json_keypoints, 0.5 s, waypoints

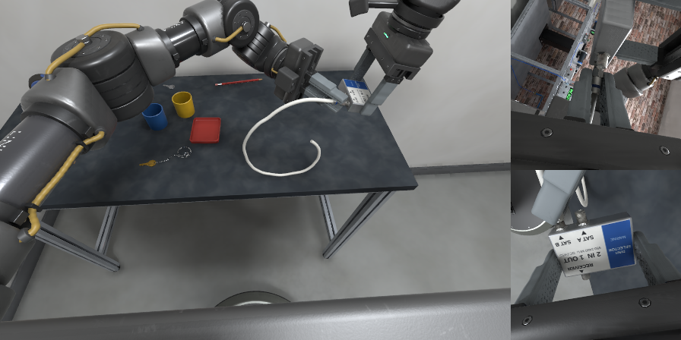R 491 -228 1045, -1 22 -98, 100 -1 -1, 74. L 466 -174 1050, -72 -68 -14, 0 -20 98, 10. Camera 122 -4 1343, 57 -3 -82, -6 -100 0
{"right": {"points": [491.4, -254.3, 1162.1, 443.6, -227.9, 1045.3, 537.8, -228.5, 1044.6]}, "left": {"points": [552.6, -92.1, 1066.4, 466.3, -176.9, 1064.5, 466.4, -170.9, 1034.6]}}

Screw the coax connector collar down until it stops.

{"right": {"points": [490.7, -253.7, 1161.8, 448.1, -227.4, 1044.8, 532.7, -227.9, 1044.5]}, "left": {"points": [500.0, -107.1, 1143.1, 455.9, -175.5, 1054.3, 474.6, -174.1, 1046.3]}}
